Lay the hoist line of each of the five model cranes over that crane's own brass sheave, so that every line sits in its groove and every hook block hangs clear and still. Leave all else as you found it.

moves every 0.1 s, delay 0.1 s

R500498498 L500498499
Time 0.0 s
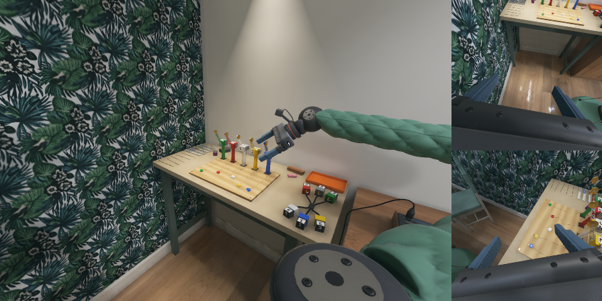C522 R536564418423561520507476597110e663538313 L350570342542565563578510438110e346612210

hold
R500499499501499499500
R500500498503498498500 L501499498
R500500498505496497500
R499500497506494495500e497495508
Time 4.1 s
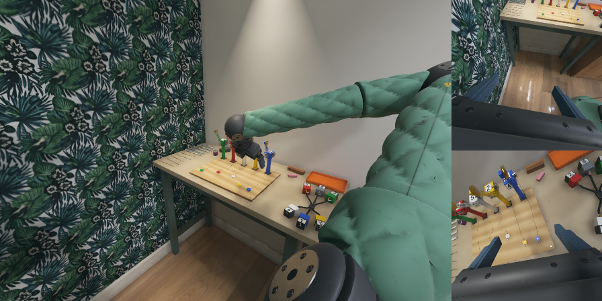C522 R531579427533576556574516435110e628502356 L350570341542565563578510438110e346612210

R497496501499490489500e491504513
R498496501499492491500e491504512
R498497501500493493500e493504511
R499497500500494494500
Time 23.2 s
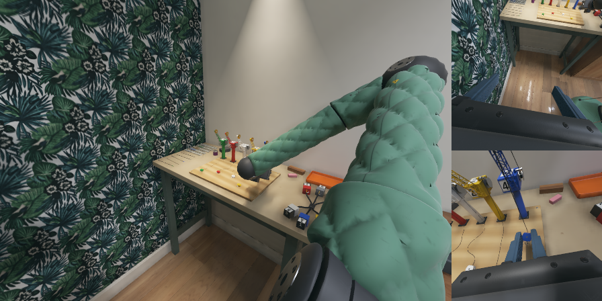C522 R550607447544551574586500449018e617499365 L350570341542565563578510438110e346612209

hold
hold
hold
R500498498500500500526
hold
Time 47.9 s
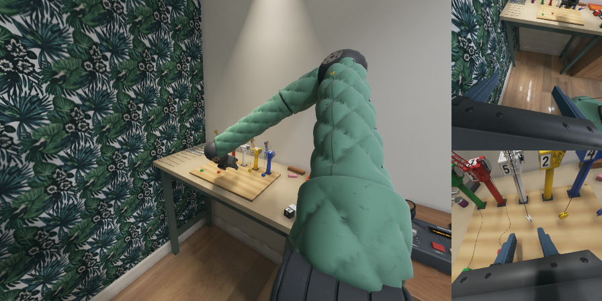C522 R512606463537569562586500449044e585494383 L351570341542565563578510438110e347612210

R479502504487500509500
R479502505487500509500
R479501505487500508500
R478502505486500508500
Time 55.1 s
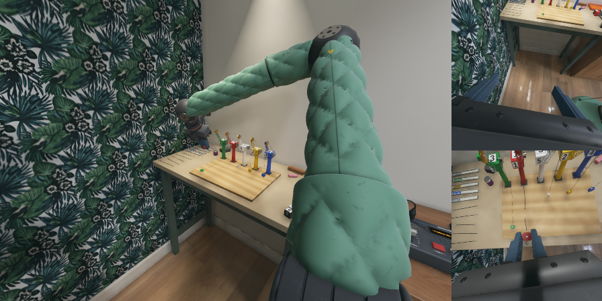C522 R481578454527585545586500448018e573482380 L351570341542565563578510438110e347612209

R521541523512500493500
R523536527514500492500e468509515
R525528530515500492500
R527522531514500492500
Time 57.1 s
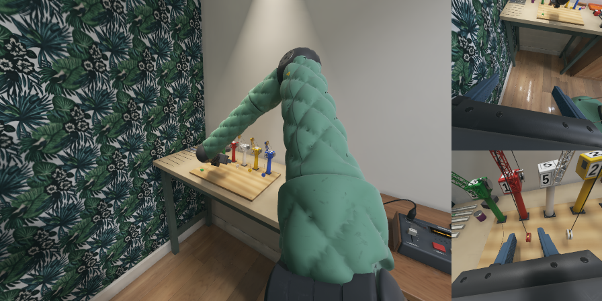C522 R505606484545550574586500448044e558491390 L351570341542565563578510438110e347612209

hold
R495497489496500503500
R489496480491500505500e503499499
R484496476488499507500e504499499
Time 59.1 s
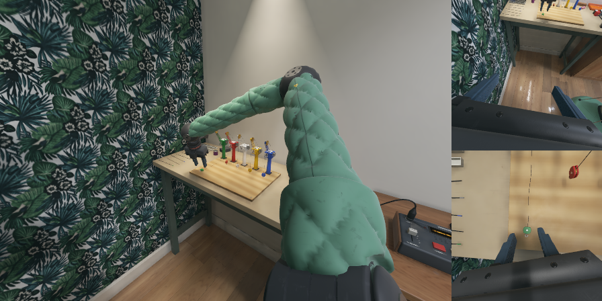C522 R471609472514594532591500460044e563503395 L351570341542565563578510438110e347612209

R501499499500500500488
R502506501
R503514504
R503516505
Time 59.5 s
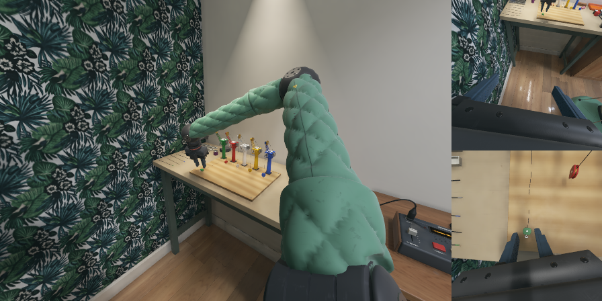C522 R471612474515594531591499460032e562504396 L351570341542565563578510438110e347612209

R502512504
R502505501
hold
R501497498501500501500
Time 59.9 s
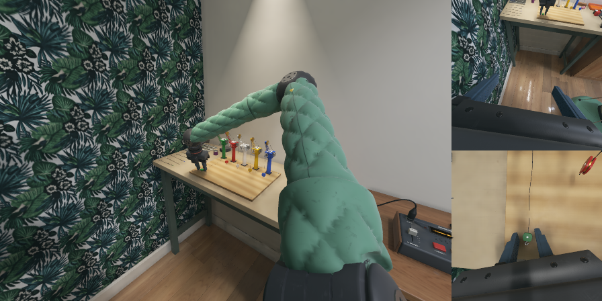C522 R472616475515594531591499460032e561506397 L351570341542565563578510438110e347612209

R500498499501500500468
hold
R500498499500500500500
hold
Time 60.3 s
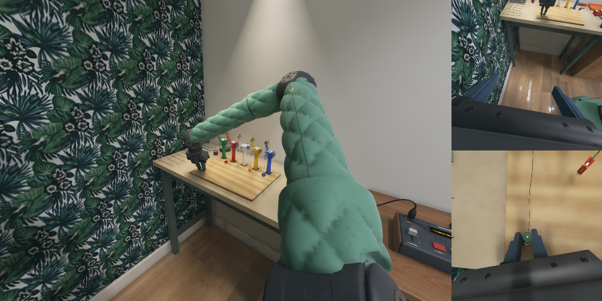C522 R472616475514594532591500460018e561506397 L351570341542565563578510438110e347612209

hold
hold
hold
R500486497
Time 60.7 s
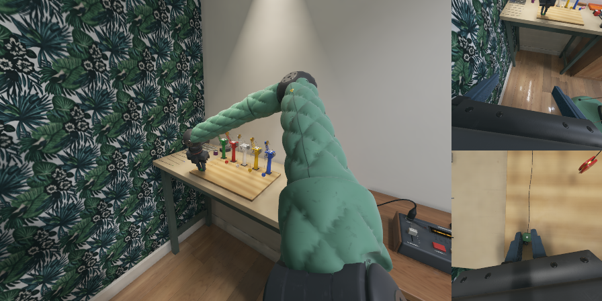C522 R472616475514594532591500460018e561506397 L351570341542565563578510438110e347612209

R500474496e494492498
R503463495e499488495
R508456495501500500500
R514453494502500499500
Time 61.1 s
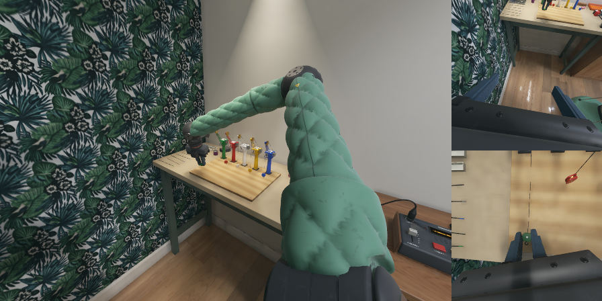C522 R473605474514594532592500460018e564502395 L351570341542565563578510438110e347612209

R517451494
R518448495502501498500
R517448496502501498500e509484488
R515446497502500499500e506483488
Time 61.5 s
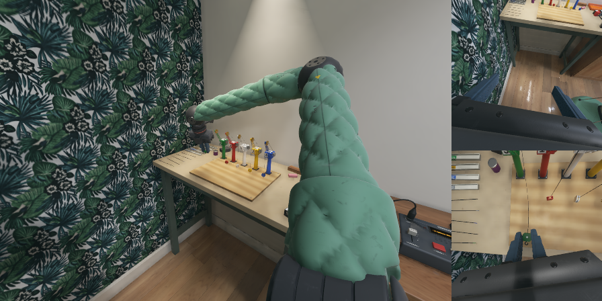C522 R479585472515592535591500459018e574497389 L351570341542565563578510438110e347612209

R513446500502500499500
R511446503502500499500
R509447506502500499500
R508446507
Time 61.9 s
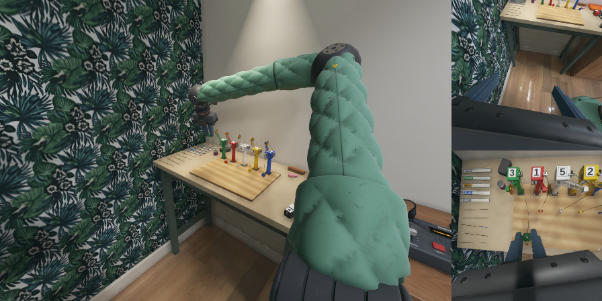C522 R484563473516591538591501460018e580490383 L351570341542565563578510438110e347612209

R507447507501500499500e488484494
R507446508502500499500
R507446508502501499500
R506446509502500499500
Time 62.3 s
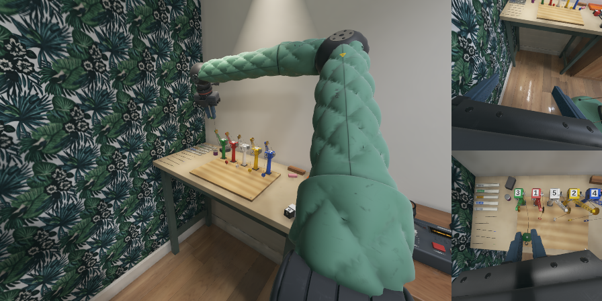C522 R487541477517590539591500460018e580484378 L351570341542565563578510438110e347612209

R502452509502500499500
R490467509503500498500e469486501
R478483508504500498500e462487504
R474500501504500498500
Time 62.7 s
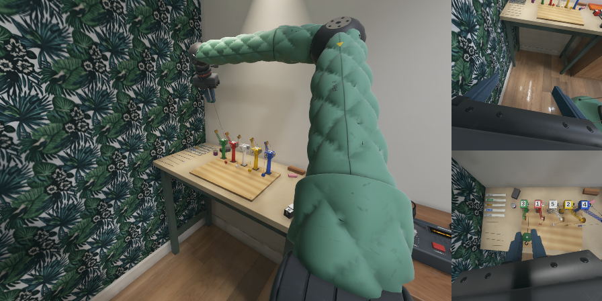C522 R485525482519589542591500459018e574478376 L351570341542565563578510438110e346612209

R479508494503500499500
R487505491
R496500494 L502497498
hold
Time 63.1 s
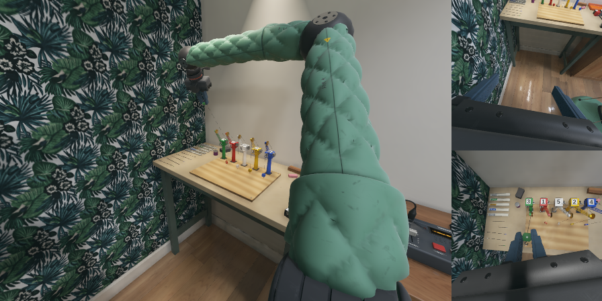C522 R478528480520587545591500459018e567475376 L351570341542565563578510438110e347612209

hold
hold
hold
R500497498
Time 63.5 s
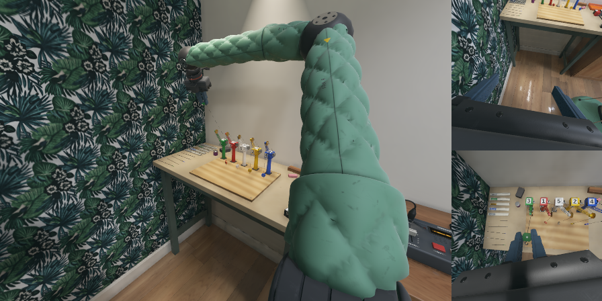C522 R477528480520587545591500459018e567475376 L351570341542565563578510438110e347612209

R500497497 L500498498
R500496497
hold
hold
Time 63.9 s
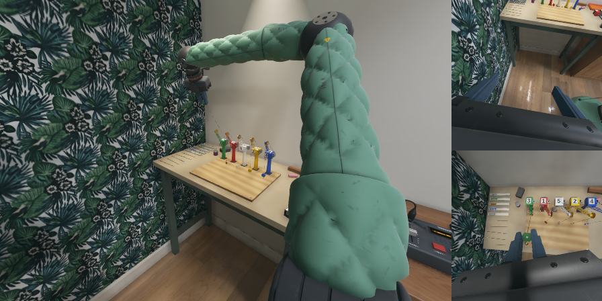C522 R477528480520587545591500459018e567475376 L351570341542565563578510438110e347612209

hold
hold
R497503493
R493508487
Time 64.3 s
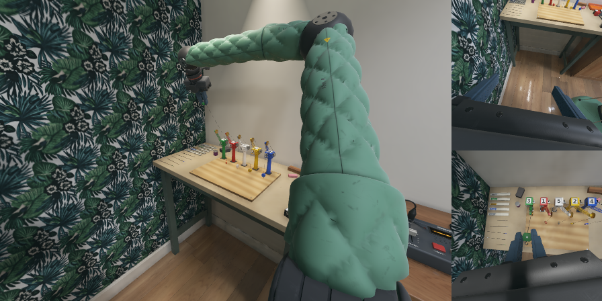C522 R477528480520587545591500459018e567475376 L351570341542565563578510438110e347612209

R490512484
R489514484
R488518483
R488520483
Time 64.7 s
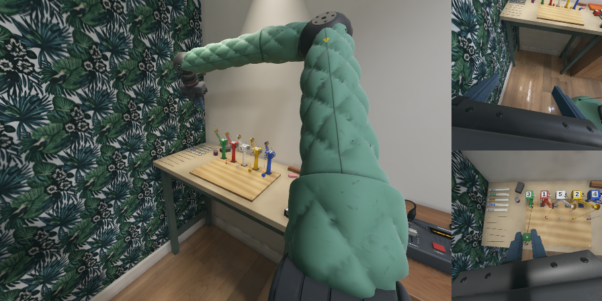C522 R473534475520587545591500459018e567475376 L351570341542565563578510438110e347612209

R488526482e485502505
R487532482
R488538483
R490544486
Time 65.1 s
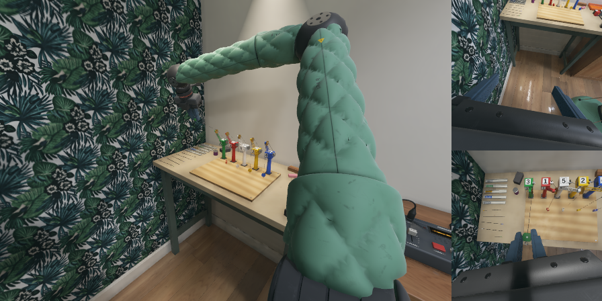C522 R467547468520587545591500459018e564475377 L351570341542565563578510438110e347612209

R494550490
R498551495501500500500e483514515
R503552501503500499500e482514514
R507549506505500498500e481515515
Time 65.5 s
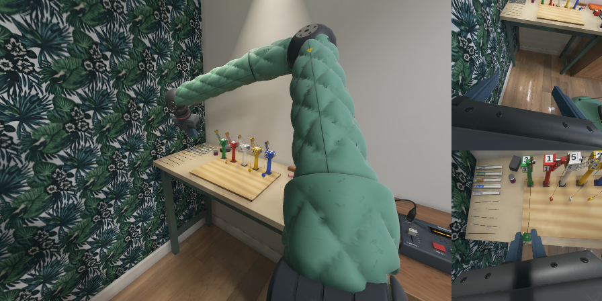C522 R465569465521586546591500459018e561480382 L351570341542565563578510438110e347612209

R511547512507500497500e480515515
R516545518510500496500e478514514 L501498499
R521542523513499495500e475513513
R524537527515499494500e473513513
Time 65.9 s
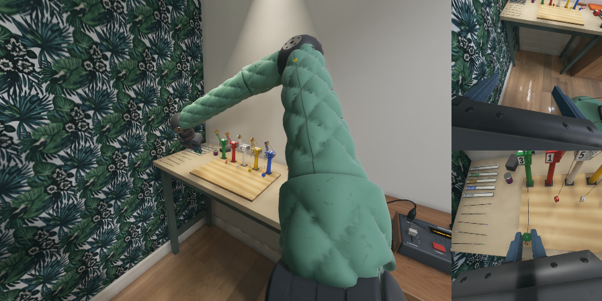C522 R470590472525580555591500459018e556485386 L351570341542565563578510438110e347612209

R526529531516500493500 L500498498
R527522532515500493500
R527515531514500494500
R525509527512500495500
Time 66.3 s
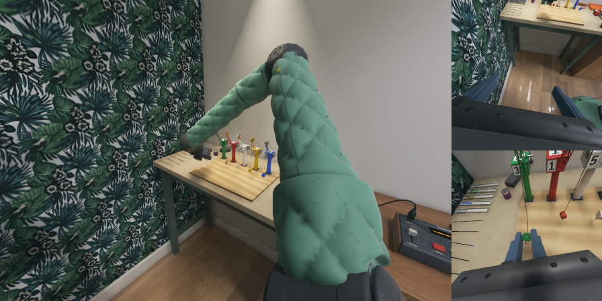C522 R481603485532563571591500459018e549489390 L351570341542565563578510438110e347612209

R524504525511500496500
R520501521509500497500
R512499512505500498500
R505498504
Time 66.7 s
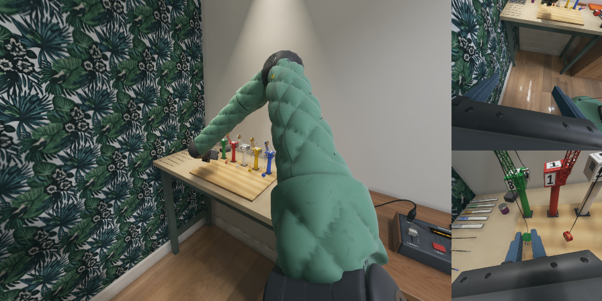C522 R490606495535551579591500459018e547493392 L351570341542565563578510438110e347612209

R501496500501500499500
hold
hold
hold
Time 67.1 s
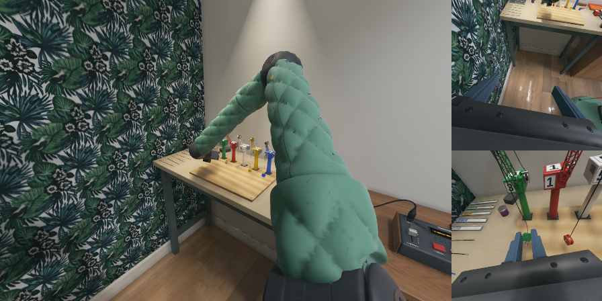C522 R491606496535550579591500459018e547493393 L351570341542565563578510438110e347612209

R501498499
hold
R501498500
hold
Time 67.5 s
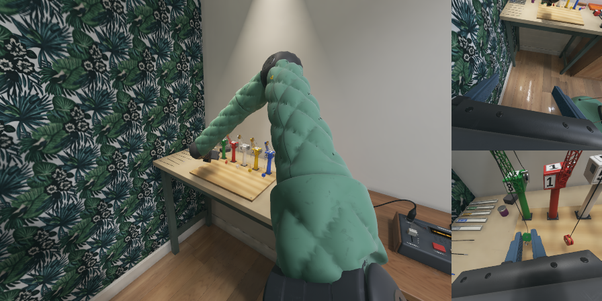C522 R491606496535550579591500459018e547493393 L351570341542565563578510438110e347612209

hold
hold
R501497498500500500526
hold
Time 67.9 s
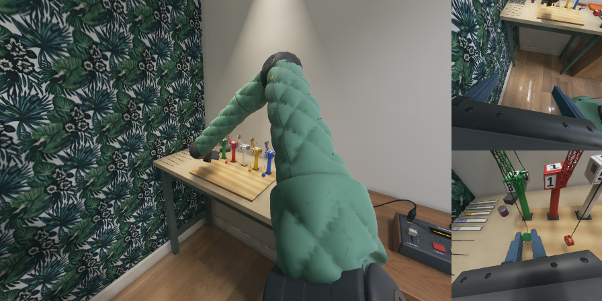C522 R491606496535550579591500459018e547494393 L351570341542565563578510438110e347612209

hold
hold
hold
hold
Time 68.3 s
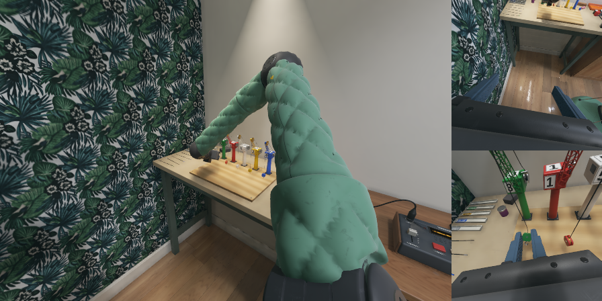C522 R491606496535550579591500459023e547493393 L351570341542565563578510438110e347612209

hold
hold
hold
hold
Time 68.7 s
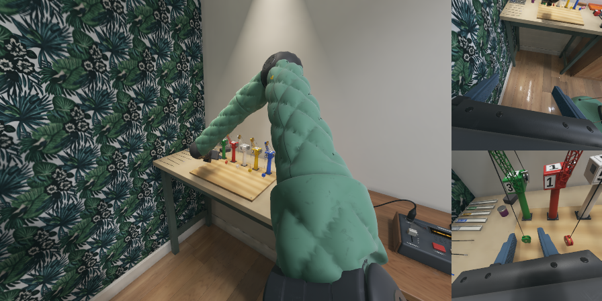C522 R491606496535550579591500459044e547493393 L351570341542565563578510438110e347612209

R496496490
R492494481501500500505
R489491474500500500500
R488488470499500501526
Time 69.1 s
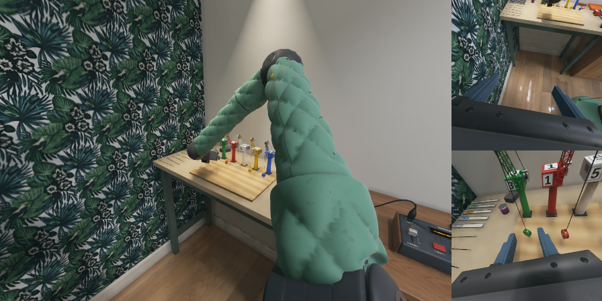C522 R488605491535550579591500460046e547492392 L351570341542565563578510438110e347612209

R487483468497500502500e500493495
R487478467495500502524e514500498
R486476466494500502500e516501498
R487476467494500502518
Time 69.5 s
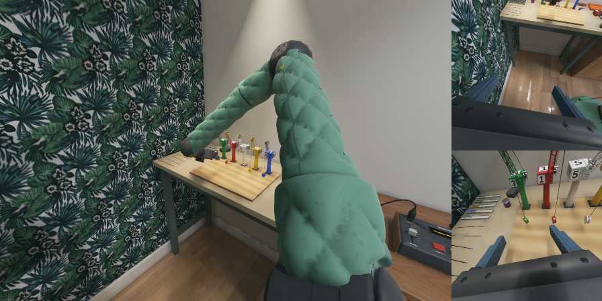C522 R483598478534555577592500460093e551488389 L351570341542565563578510438110e347612209

R488477470495500502500 L500499499
R489480475496501502500
R494488485497501501500
R498494493
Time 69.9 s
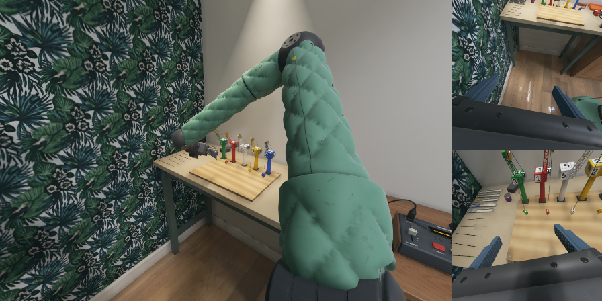C522 R477589467532561573591500459108e556483385 L351570341542565563578510438110e347612210

hold
hold
hold
hold
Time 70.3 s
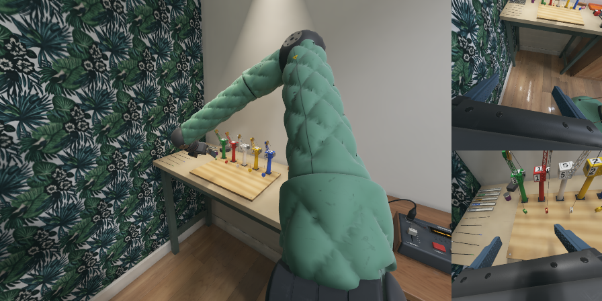C522 R477589466532561572591500459108e556483384 L351570341542565563578510438110e347612209

hold
hold
hold
R500498498
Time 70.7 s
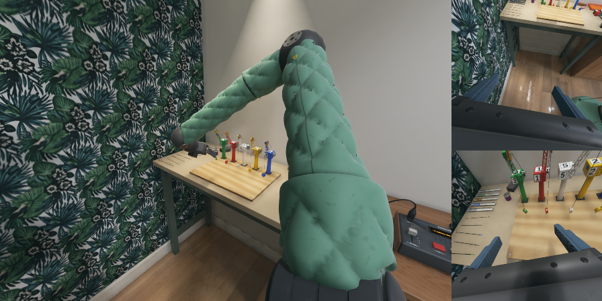C522 R477589466532561572591500459108e557483385 L351570341542565563578510438110e347612209

hold
hold
hold
hold
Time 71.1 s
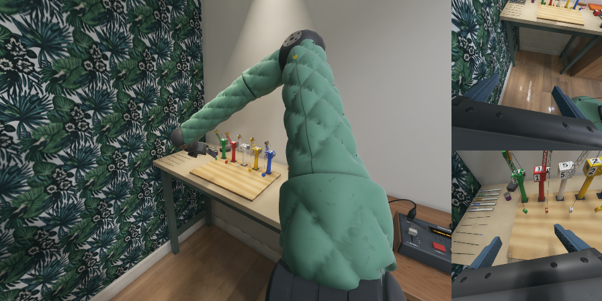C522 R477589466532561572591500459108e556482385 L351570341542565563578510438110e347612209

hold
hold
hold
hold
